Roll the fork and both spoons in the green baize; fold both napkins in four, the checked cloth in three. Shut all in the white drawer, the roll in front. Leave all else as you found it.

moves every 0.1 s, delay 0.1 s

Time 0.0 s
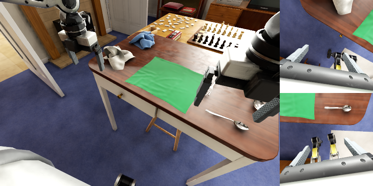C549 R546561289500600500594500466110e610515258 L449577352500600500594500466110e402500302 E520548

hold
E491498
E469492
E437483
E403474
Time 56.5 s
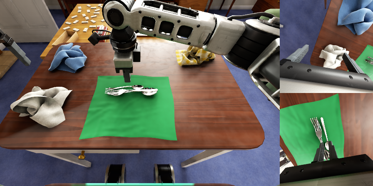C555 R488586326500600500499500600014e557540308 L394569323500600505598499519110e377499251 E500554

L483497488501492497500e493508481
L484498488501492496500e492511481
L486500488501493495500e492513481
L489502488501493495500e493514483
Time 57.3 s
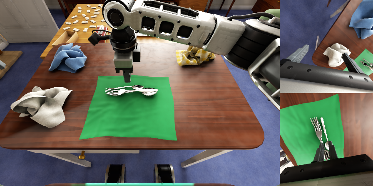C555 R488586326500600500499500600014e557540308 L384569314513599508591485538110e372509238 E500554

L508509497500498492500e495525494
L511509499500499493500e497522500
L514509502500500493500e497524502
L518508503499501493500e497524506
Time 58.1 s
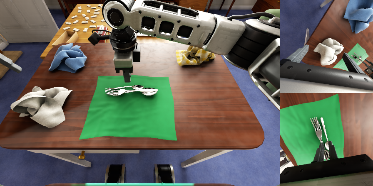C555 R488586326500600500499500600014e557540308 L397576315535594507586465538110e370531241 E500554

L527497512500507497500e503510522
L527496512499508499500e504507524
L525493511500508500500e505503524
L524491511500508501500e505500522
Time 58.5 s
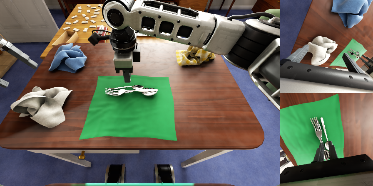C555 R488586326500600500499500600014e557540308 L408575320538593502588463529110e371534251 E500554

L523490510500508502500e506497523
L521488509500508504500e507493524
L518487509501507505500e507493521
L516486508501507505500e507490520
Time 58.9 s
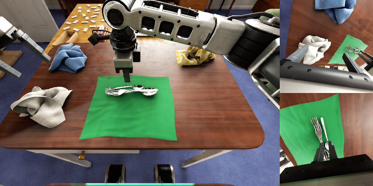C555 R488586326500600500499500600014e557540308 L417571324535594498592466520110e373532258 E500554

L514486507501507506500e507487519
Re500501500 L512486506501506507500e508485517
L510486506501505507500e508484515
L508486505501504507500e507484512
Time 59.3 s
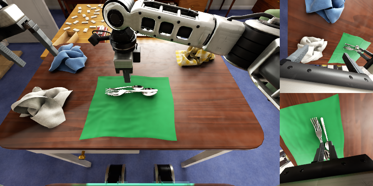C554 R488586326500600500499500600014e557540308 L423565327525597496596475510110e377527267 E500554

L506486504502503508500e508483512
L504486504502503508500e507484509
L503487503501503507500e507484508
L502488503501502506500e506485506
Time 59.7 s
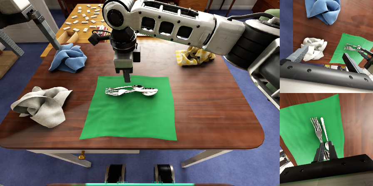C555 R488586326500600500499500600014e557540308 L426558329512599497599488503110e381518272 E500554

L501489502502501506500e505487504
L501490502502501505500e505489504
L501492501501501504500e504491503
L500493501500501504500e504491503
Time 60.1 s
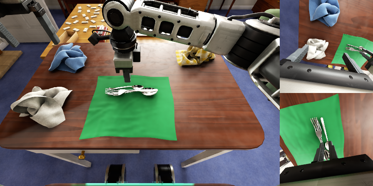C555 R488586326500600500499500600014e557540308 L426553330504600499600496501110e383513274 E500554

L499495501500501503500e503494502
L500497501501500502500e502496501
L500498500e501497500
hold
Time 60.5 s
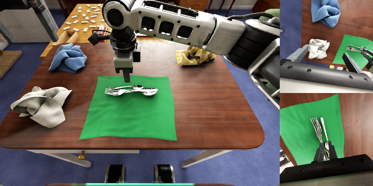C555 R488586326500600500499500600014e557540308 L426551331500600500600500501110e384511274 E500554

hold
R502500501500503500521 L502503500499500500460
R504500501499505500500 L504505501499500500460
R508499502498509499500 L507509502499500500460
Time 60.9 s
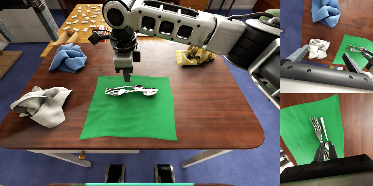C554 R489586326500600500501500600014e558540308 L426551331500600500600500501108e384511274 E500554

R511499504498513499500 L510512502498500500460
R513498504498516499500 L512514502497500500466
R515498504497518499500 L513516503497500500500
R515499504497518499500 L513516503497500500500
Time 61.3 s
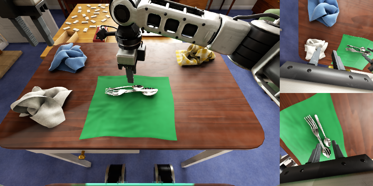C555 R494585328501600497522503597035e562540307 L431557332500600496600500501036e386512279 E500554

R515499504497518498500 L514516503497500500500
R515498504497518498500 L514516502497500500500
R514498505497518499500 L513516502
R514499505498518499500 L513516503498500500500
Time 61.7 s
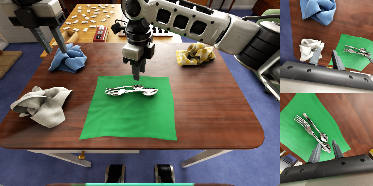C555 R500584330502600492548507587035e566541307 L437564333500600492600500501036e390514284 E500554

R515498504498518499500e513492499 L513516503497500500500
R515498504497517498500e511487500 L514516503497500500500
R514499504497517498500e510492499 L514516503497500499500
R513501504496518498500e507498499 L513515503496500499500
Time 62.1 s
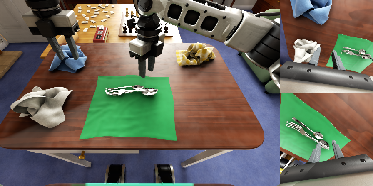C554 R506584331501599488567508574035e569539306 L442570334500599488600500501036e393516287 E500554

R514502505496518497500 L513514503496500500500
R513503505496517496500 L514513503496500500500
R512504504495517496500 L515513503495500500500
R512504504495517496500 L514513503495500500500
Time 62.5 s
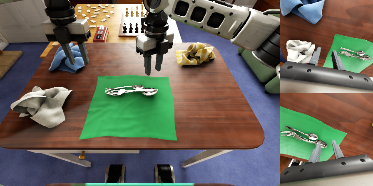C555 R511585333501598482585508553035e572538306 L448576335500598482600500501036e399519292 E500554

R513504504495517496500 L514514503495500500500
R512504504495516496500e503496500 L514513503495500500500e516505511
R512505505495516496500e502491500 L514513504495500500500e519504510
R512505505495517495500 L514513504495500500500
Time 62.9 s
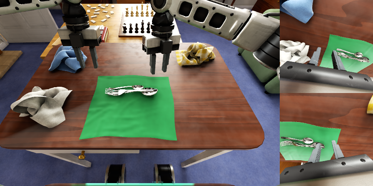C555 R517587335502597474596506529035e573538306 L454582336500597474600500501036e406522298 E500554

R511506505496516496500 L513515503495500500500
R509511504496513497500 L511518503496500500500
R507515504497510498500 L508519504498500500500
R504515503498505498500 L504518503499500500500
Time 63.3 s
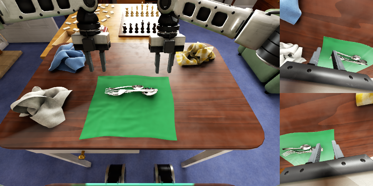C554 R522590337500594467600501504035e573539305 L460590338500594466600500501036e415527303 E500554

R502512502500502499500 L502514502
R500507501 L501507501
R500502500 L500502500
hold
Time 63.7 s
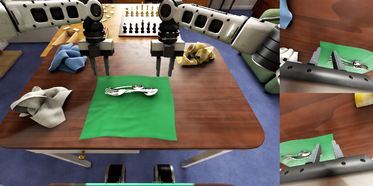C555 R523595338500594466600500500035e573540305 L461595339500594466600500501036e416529303 E500554

hold
R500502500 L500502500
R499506500 L501505500
R499509500 L501509500
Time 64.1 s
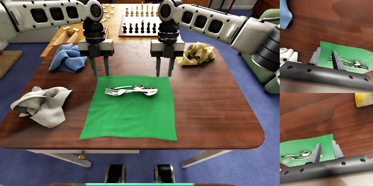C554 R523595338500594466600500500035e573541305 L461595339500594466600500501036e416529303 E500554

R499510500 L501510499
R499509500 L501508500
R499506500 L501506500
R500504500 L500505500
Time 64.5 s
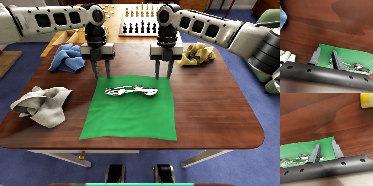C555 R522599338500594466600500501035e572543305 L462599339500594466600500501036e417531303 E500554

R500503500 L500503500
hold
hold
R498501500499500500493 L502502500500500500493
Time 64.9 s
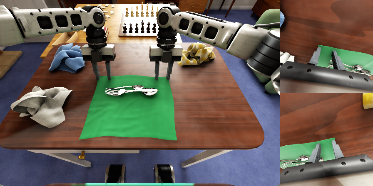C554 R522600338500594466600500501035e572543305 L462600339500594466600500501036e417532303 E500554

R496501500 L503502500
R495501500500500500493 L504502500499500500493
R495501500 L505502500
R495501500500500500493 L505502500500500500493
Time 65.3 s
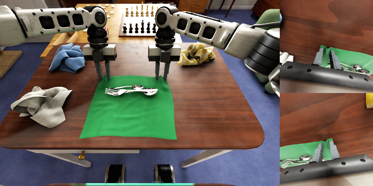C554 R520600338500594466600500501022e570543305 L463600339500594465600500501022e418532304 E500554

R496501500 L505502500
R497501500500500500494 L503502500500500500494
hold
R500501500500500500497 L500502499500500500497
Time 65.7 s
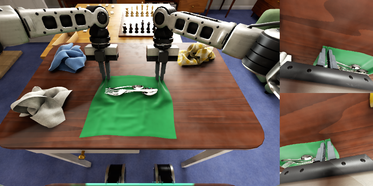C554 R519600338500594466600500501008e569543306 L464600339500594466600500501008e419532304 E500554

hold
L500502500
hold
R500501500500500500497 L500502500500500500497
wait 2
R500500500501500500500 L500500499501500500500
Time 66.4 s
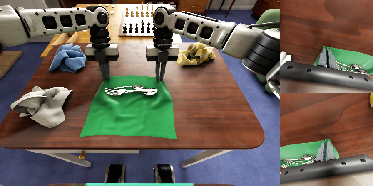C554 R519600338500594466600500501006e569543306 L465600339500594466600500501005e419532304 E500554

R501498499503500500500 L500498498503500500500
R501494498505500500500 L499495498505500500504
R500491497507500500500 L499491497507500500500e487487496
R500489496509500500500 L499489495508500499500
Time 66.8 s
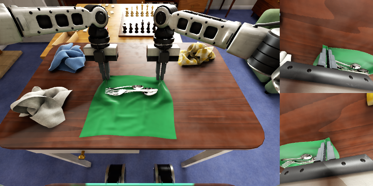C555 R519598337500596473600500501006e574542305 L464598338500596473600501501006e415529303 E500554

R500488495510500500500e516490497 L500488494510500499500
R500489494510500500500 L500489494511500500500
R501491493511500500500 L500490493511500500500
R501492493512500500500 L500491493512500500500
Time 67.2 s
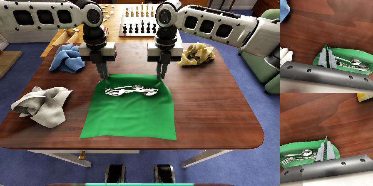C554 R519594335500599486600500501006e579540304 L464594335500599486600500501006e409525300 E500554

R500492492513500500500 L500492492512500500500
R500492491513500500500 L500492491513500500500
R500492491512500500500 L500493491513500500500
R500493491512500500500 L500494491513500500500
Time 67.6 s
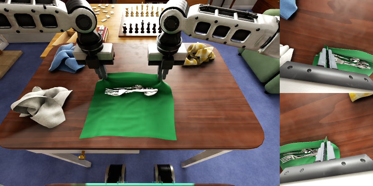C554 R519590331500600508600500501006e587537301 L464590331500600508600500500006e401521295 E500554

R500495490513500500500 L500495490512500500500
R500497489513500500500 L500496489512500500500
R500498489512500500500 L499498489512500501500
R500499489512500500500 L499500489512500501500
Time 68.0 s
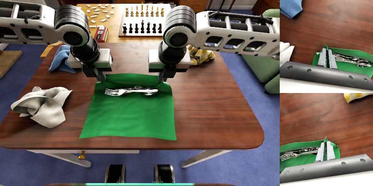C554 R519588327500597525600500501006e590537299 L464588327500597524600500500006e398520292 E500554

R500500488512500500500e505498498 L500500489512500500500e496498496
R500501489511500500500 L500501489512500500500
R501502490511500500500 L500502489511500500500
R501504490510500500500 L500504490510500500500
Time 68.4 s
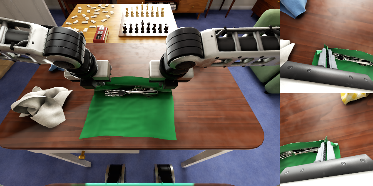C554 R519588322500591542600500501006e592536298 L464588323500591542600500500006e396519290 E500554

R500504491509500500500 L500503491509500500500
R500503493506500500500 L500503493506500500500
R500502495504500500500 L500502495504500500500
hold
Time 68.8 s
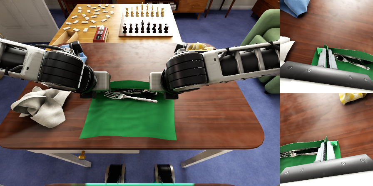C554 R519590319499585552600500501006e592539298 L465590319500586552600500500006e395522290 E500554

hold
hold
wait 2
R500501500e499497500 L500501500e501497501
Re499495500 Le502495502
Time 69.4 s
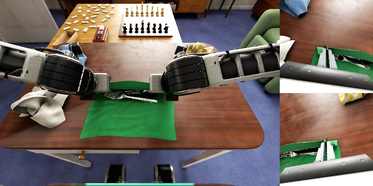C555 R519590318499585553600500501006e591539298 L465590319500585553600500500006e396523290 E500554

Re499493499 Le502494503
Re499493498 Le502494503
Re499492498 Le503493503
Re499492498 Le502493503
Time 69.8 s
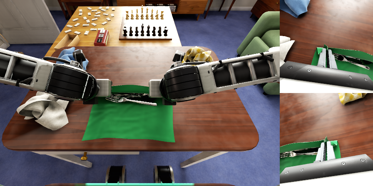C554 R519596318499585553600500501006e591543298 L465596319500585553600500500006e396526291 E500554

R500500500e499491499 Le503493502
R500499500e499492499 Le502494502
Re499494499 L500499500e502495501
Re499496499 Le501496501
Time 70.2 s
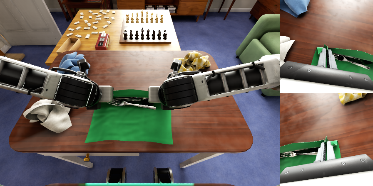C555 R519603318499585553600500501006e591546297 L465603319500585553600500500006e398530292 E500554

hold
hold
hold
hold
hold
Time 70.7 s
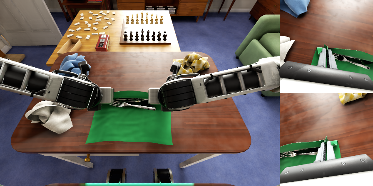C555 R519604318499585553600500501006e591546297 L465604319500585553600500500006e398530292 E500554

R500500499 L500500499501500500500
R500500497501500500500 L500501497
R500501493 L500502494501500500500
R500502490502500499500 L500501492
R501502489 L500502490502500500500
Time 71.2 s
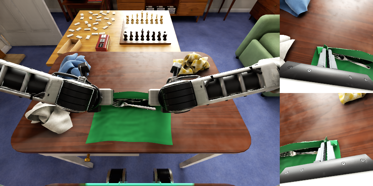C555 R519604316499584554600500501006e590547297 L465605317500584554600500500006e398532292 E500554

R500502489502500500500 L499502489502500500500
R500503488502500500500 L499504489502500500500
R500505488502501500500 L500505490502500500500
R501506489502501500500 L500506490502499500500
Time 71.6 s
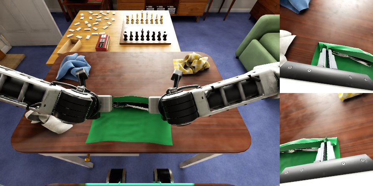C554 R519606311500583556600500501006e589550297 L464606312500583556600500500006e398535292 E500554

R501506490502500500500 L500506490502499501500
R500507490502500500500 L500507490502500500500
R500508491502500500500 L500508491503500500500e504508502
R500508493503500499500 L500508492503500500500
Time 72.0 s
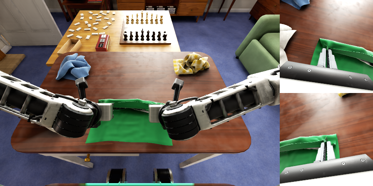C555 R519609307500581559600500500006e588554296 L464609308500581559600500501006e400539293 E500554

R500508494 L500507494
R500507496502500500500 L499506496501500500500
R500504498 L500504498501500500500
L500502499501500500500
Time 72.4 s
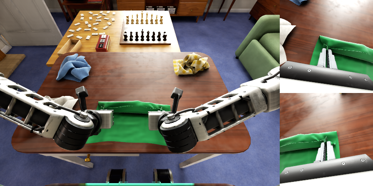C555 R519612305500579562600500500006e586557295 L464612306500579561600500501006e401542293 E500554

L500501500
hold
hold
hold
R501500500500500500526 L500500500500500500526
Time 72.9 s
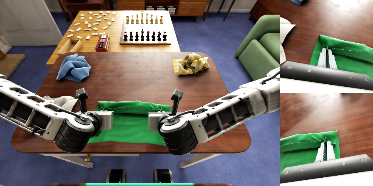C555 R519612305500579562600500500006e586557295 L464613306500579562600500501006e401543293 E500554

hold
hold
hold
hold
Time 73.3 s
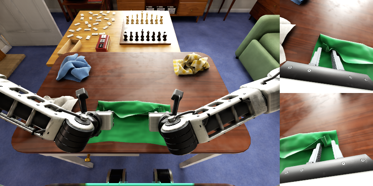C555 R520612305500579562600500500032e587557295 L464613306500579562600500501032e401543293 E500554

hold
hold
hold
hold
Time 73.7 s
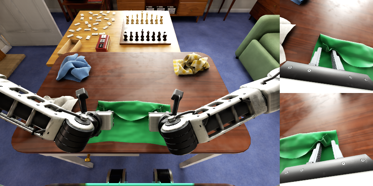C555 R520612305500579562600500500032e587557295 L464613306500579562600500501032e401543293 E500554

hold
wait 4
R500500498498500500500 L500499498498500500500
R500499495495500500500 L500498496495500500500
R500496493491500500500e503492502 L500496493491500500500
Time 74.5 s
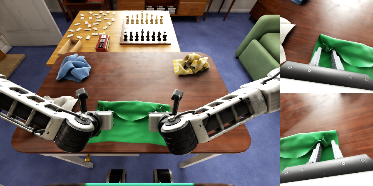C555 R520612304500579561600500500032e587557295 L465612305500579561600500501032e401543293 E500554

R500493491487500500500e504489503 L499494490487500500500
R501489491484500500500e507486502 L499489490484500500500
R501486493483500500500 L499485492482500500500
R501483496483498500500 L499483495483502500500
